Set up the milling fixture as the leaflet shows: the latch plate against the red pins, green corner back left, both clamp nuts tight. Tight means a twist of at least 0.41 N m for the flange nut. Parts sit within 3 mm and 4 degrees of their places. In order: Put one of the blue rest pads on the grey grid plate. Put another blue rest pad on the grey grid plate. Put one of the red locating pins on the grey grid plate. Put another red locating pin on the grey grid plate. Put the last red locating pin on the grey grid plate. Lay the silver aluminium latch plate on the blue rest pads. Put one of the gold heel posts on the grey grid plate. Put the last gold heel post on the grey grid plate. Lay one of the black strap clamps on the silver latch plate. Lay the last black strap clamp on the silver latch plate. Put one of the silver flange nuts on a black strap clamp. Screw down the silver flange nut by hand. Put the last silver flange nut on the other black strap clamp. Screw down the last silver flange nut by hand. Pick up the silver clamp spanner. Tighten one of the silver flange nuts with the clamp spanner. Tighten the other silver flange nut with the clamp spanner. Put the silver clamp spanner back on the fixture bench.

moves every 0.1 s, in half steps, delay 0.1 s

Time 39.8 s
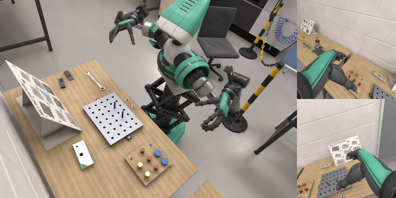C549 R487652478504560420401490488096t515488623i521606624m504606625r487607622l472604602e479677581 L578655367423564491495509599096t515512623i521394624m504394625r487393622l472396602e645705412

hold
R502492501e503492503 L502492501e492500490
R504476502e507474508 L504478502e476494476
R504460502499500502500e516454514 L504462502499500502500e468480468
R504450502e515448511 L504450502e464468464
R502448501e513448506 L502446501e461462460
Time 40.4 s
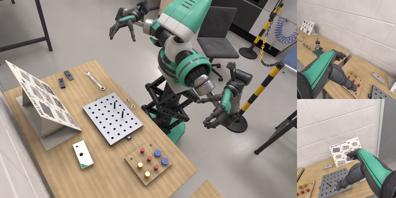C549 R488644478503560420401489488096t515488623i521606624m504606625r487607622l472604602e482668583 L579647367423563491495509599096t515512623i521394624m504394625r487393622l472396602e639701405

R498454499e513452506 L498452499e462462468
R496466498501500498500e515460511 L496464498e464470477
R496482500e514472513 L496480498e463484485
R496496500e507488508 L498494499499500497500e466496487
hold
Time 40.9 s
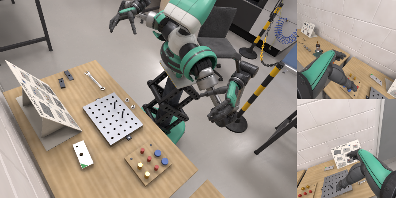C549 R487636478504560420401490487096t515488623i521606624m504606625r487607622l472604602e485660585 L579639367423563491496509599096t515512623i521394624m504394625r487393622l472396602e631695400

L498500499
hold
hold
B501501504
B506503516
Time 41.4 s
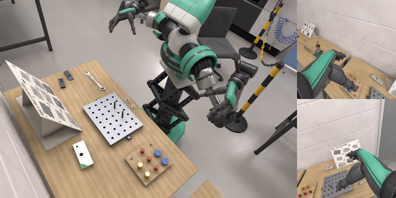C549 R487637478504560420401490487096t515488623i521606624m504606625r487607622l472604602e484660584 L579640367423564490495509599096t515512623i521394624m504394625r487393622l472396602e629695399

B513505532
B520508548
B524511559
B526512564
B525511562
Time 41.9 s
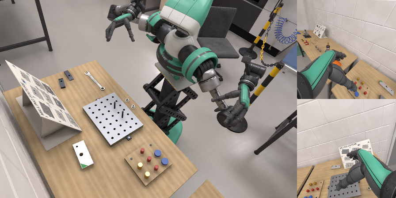C549 R486637452519560422405490470096t515488623i521606624m504606625r487607622l472604602e465660557 L596640360427564477478509597096t515512623i521394624m504394625r487393622l472396602e640695400

B521509554
B516507541
B509504524
R502498505
hold
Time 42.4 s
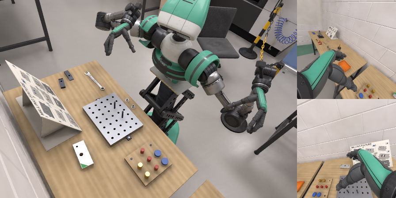C549 R489637434528561426410490458096t515488623i521606624m504606625r487607622l472604602e454660536 L610640357430564468466509593096t515512623i521394624m504394625r487393622l472396602e648695403

hold
hold
hold
hold
Li499500500m500507500r500502500
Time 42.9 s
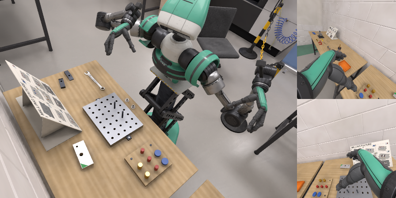C549 R489637435528560425410490458096t515488623i521606624m504606625r487607622l472604602e454660536 L610640357430564468466509593096t515512623i521394624m504394625r487393622l472396602e648695403

Li497500500m500533494r500520501l501508504
Li495500500m501555473r501551487l503537506
Li495500500m502551457r502562458l507561486
Lm502528461r502542447l506554460
Lm501509478r502516462l505527456
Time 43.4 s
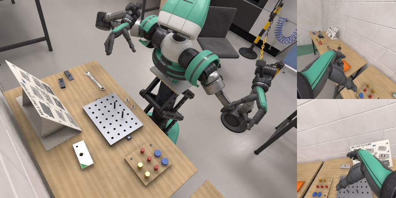C549 R489637435528560425410490458096t515488623i521606624m504606625r487607622l472604602e454660536 L610640357430564468466509593072t515512623i515395624m506455585r489459584l478457590e648695403

Lm500503492r501502486l501504474
Lm500500494r500500498l500500491
Lr500500498
Ll500500498
Ri499500500m500495500r500499500 Lr500500498l500500498
Ri497500500m500471496r500482501l500495503 Lr500500498
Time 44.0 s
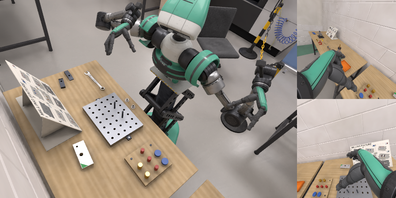C549 R489637435528560425410490458096t515488623i521606624m504606625r487607622l472604602e454660536 L610640357430564468466509593072t515512623i515395624m506456574r490461568l479462562e648695403

Ri495500500m501447477r501452490l503467506 Ll500500498
Ri495500500m502447460r502438461l507440489 Lr500499499
Rm502469455r502456449l507443460 Ll500499499
Rm501489471r501482461l502470455
Rm500499489r501498481l501495469
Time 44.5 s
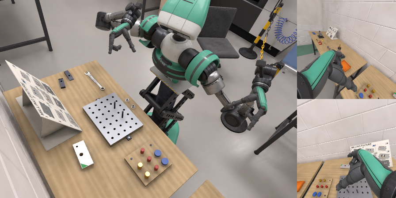C549 R489637435528560425410490458072t515488623i515605624m506545581r489541579l478539580e454660536 L610640357430564468466509593072t515512623i515395624m506456574r490460566l478461560e648695403

Rm500499497
Rr500501496l501500496
Rr500500498
hold
Rr500500499
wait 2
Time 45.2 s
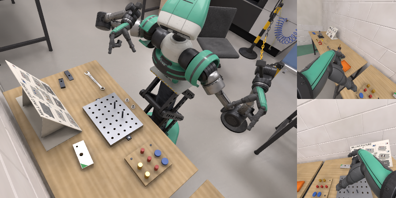C549 R489637435528560425410490458072t515488623i515605624m506543575r490540566l479539560e454660536 L610640357430564468466509593072t515512623i515395624m506456574r490460566l478461560e648695403

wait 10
L494498499498504499500
L483496499495508496500
L472494498493512492500
L461490500492518490500e492490483
L447488500489526486500e486488476
L437488503484530482500e486486476
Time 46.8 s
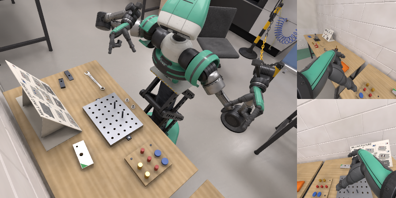C549 R489637435528560425410490458072t515488623i515605624m506543575r490540566l479539560e454660536 L604639357431566471475515596072t515512623i515395624m506456574r490460566l478461560e647694401

L427488507480534480500e488484477
L420486512479538479500e487482475
L414486516476542476500e483478470
L407488522472546474500e484474473
L402492528470548473500e485472474
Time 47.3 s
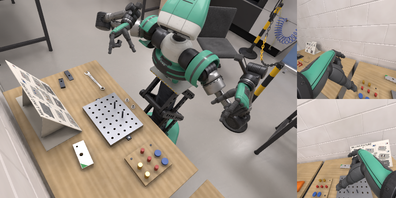C549 R489637435528560425410490458072t515488623i515605624m506543575r490540566l479539560e454660536 L584636359437575481512534593072t515512623i515395624m506456574r490460566l478461560e643689394

L401496535468550473500e484470473
L403500540466552474500e483466475
L404506542466554474500e486464476
L407514546466554474500e487462479
L412520548466552474500e487458481
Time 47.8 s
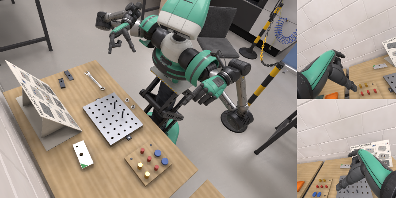C549 R489637435528560425410490458072t515488623i515605624m506543575r490540566l479539560e454660536 L556636370452586483565548559072t515512623i515395624m506456574r490460566l478461560e639677386

L421524548465550475500e491460485
L429534545467550476500e496462489
L436540539470548480500e501464494
L445544534471546481500e502462496
L455548528475542482500e504464500
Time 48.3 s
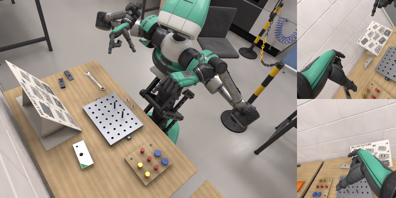C549 R489637435528560425410490458072t515488623i515605624m506543575r490540566l479539560e454660536 L537645381464590475592539509072t515512623i515395624m506456574r490460566l478461560e639664383

L462548520478538486500e505464502
L470550513481534489500
L478550505483530490500e513476510
L485550500486528492500e518468513
L493548492487522494500e521470516
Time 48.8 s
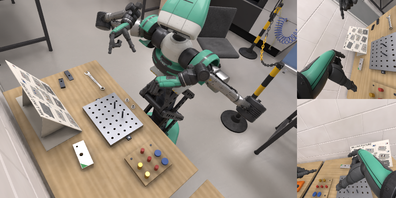C549 R489637435528560425410490458072t515488623i515605624m506543575r490540566l479539560e454659537 L529657384467589469593526475072t515512623i515395624m506456574r490460566l478461560e641657385

L498544486490518498500e519480517
L502538481491514500500e524482520
L505540480493510501500e523480521
L510534478492508503500e522482523
L512532477494506504500e521488522
